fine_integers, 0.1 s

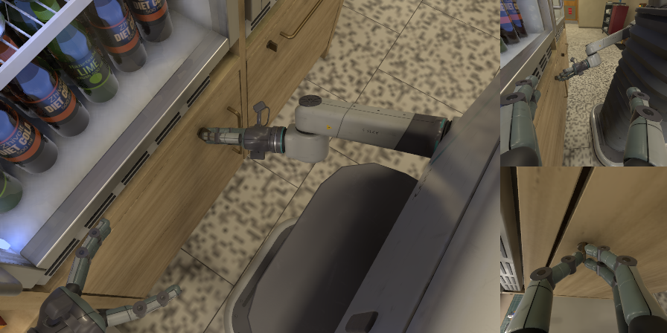R 454 -148 657, 89 40 -23, 0 -51 -86, 0, tips 0 -8 145, 12 9 146, -12 8 146. L 349 151 873, -8 -94 -33, -100 9 -1, 126, tips 0 75 145, 12 -74 147, -12 -74 147. Camera 166 107 1475, 19 -28 -94, -83 -56 0
45380,-14765,65731,-18582,6396,-11295,0,0,-803,14489,1151,912,14631,-1151,819,14599,34928,15131,87270,13685,-15119,9849,12610,0,7516,14543,1151,-7410,14652,-1151,-7410,14652

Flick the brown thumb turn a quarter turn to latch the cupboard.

45583,-14556,65929,-22062,4086,-13670,0,0,1534,13084,1152,-934,13766,-1152,-1049,13695,34952,15134,87253,13694,-15126,9846,12610,0,7516,14543,1152,-7410,14652,-1151,-7410,14652
